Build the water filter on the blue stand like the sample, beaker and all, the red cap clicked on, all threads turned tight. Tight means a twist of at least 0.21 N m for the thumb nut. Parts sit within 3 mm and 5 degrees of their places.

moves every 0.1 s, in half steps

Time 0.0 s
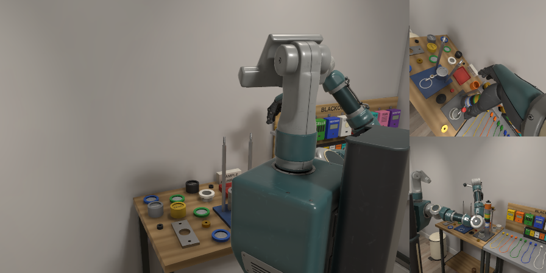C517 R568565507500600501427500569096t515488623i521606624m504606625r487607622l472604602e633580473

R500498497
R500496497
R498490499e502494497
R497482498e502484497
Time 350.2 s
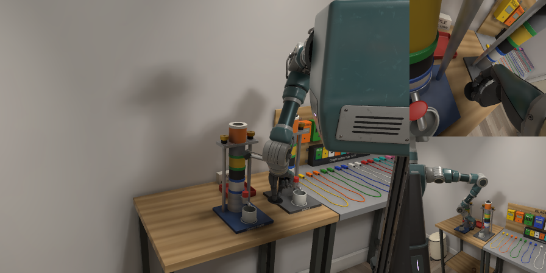C517 R560627499497600499544503590009t515534624i524558625m505557625r490540559l479539553e583512507

R497422490t501516495i498493498m500492496l500501498
R497420490t501518494i498492498m500491496
R496418489t502519493i498491497m500490495r500501499l500501499
R497420490r500501499l500501499
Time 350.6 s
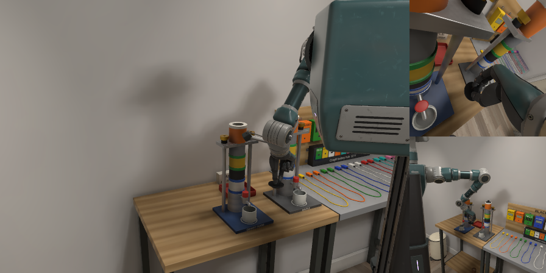C517 R559611497497600499544503590009t515534624i524559625m505557625r490541557l479540552e595502505

R497424490e560462476
R497428498t501518493r500501499l500501500
R493434509500498500500
R489436527500496500500t500512497i499493498m500492497r499501499l500501500
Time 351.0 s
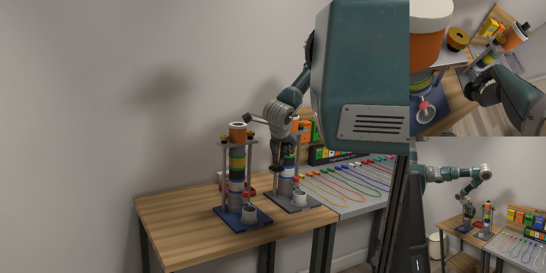C517 R559596498497600499543502590008t516534624i524559625m506557625r490542556l478541551e606494500

R484430543500494500500
R481424554500494500500
R482422555500492500500t500514496
R479420550
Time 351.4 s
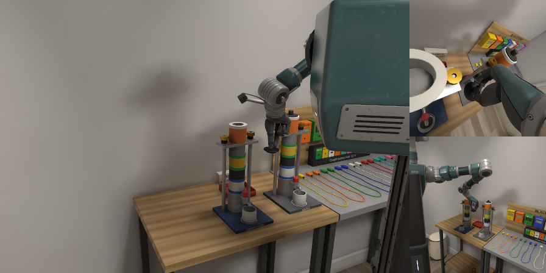C517 R556581508497600499539502592009t516533625i524558625m506557625r489543556l478542551e615487493

R475416544502494501500e532490472
R467418532
R458422521500496500500t500515495m500492496
R444428510500496500500t500517494i498493497m500491495
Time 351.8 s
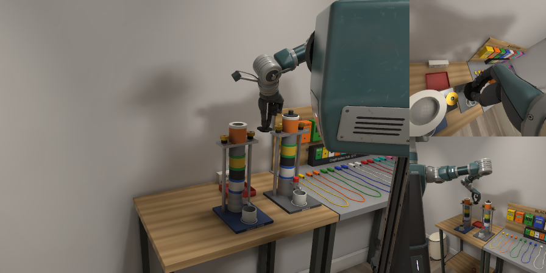C517 R550565515497600499536502593009t516533625i524558625m506557625r489543556l478542551e620486490

R431434504501494498500t499514496i498494498m500492496
R423442498t500515494i498493497m500491495
R424452493500496500500t500517494i498492497m499490495
R436466485500496500500t500519493i498491497
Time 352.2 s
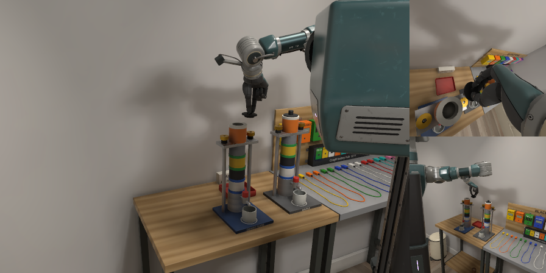C517 R536552515497600500533501594009t515533624i523558625m507557625r489543556l478542551e610491497

R455480477m499489495
R470498464502498501500t500516494i499493497m500491495
R477512449t500513496i499494498m500492496
R482522445
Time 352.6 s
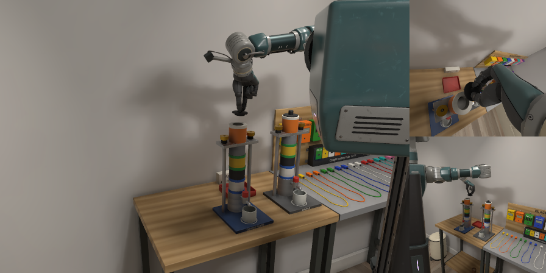C517 R528551509497600500531501595009t515533624i524558625m506557625r489543556l478542551e602495502

R487524459
R495520478
R499510492
R501502496
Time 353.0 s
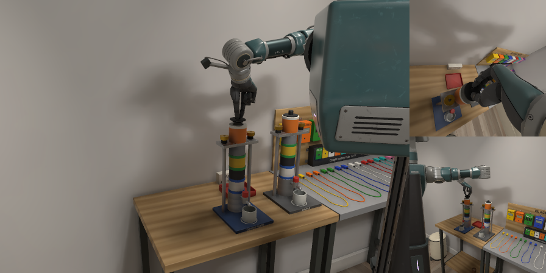C517 R526555504497600500531501595009t515533624i523558625m506557625r489543556l478542551e598497503

hold
hold
R501500496500500497500
R499500494502500494500
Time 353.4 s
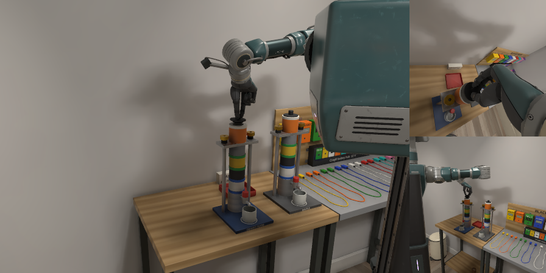C517 R526555504497600500531501595009t515533624i523558625m506557625r489543556l478542551e598497504

R499502494502500494500
R499502494502500494500
R501506496
R501512496
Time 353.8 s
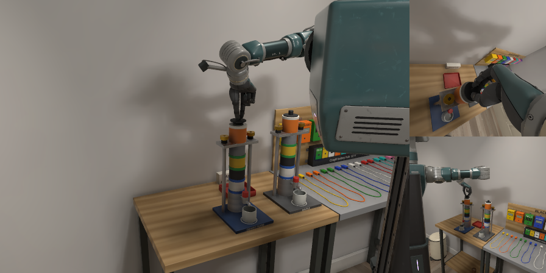C517 R526556503501600501531499595009t515533624i523558625m506557625r489543556l478542551e595498505

R501516498
R501514498
R500508497
hold
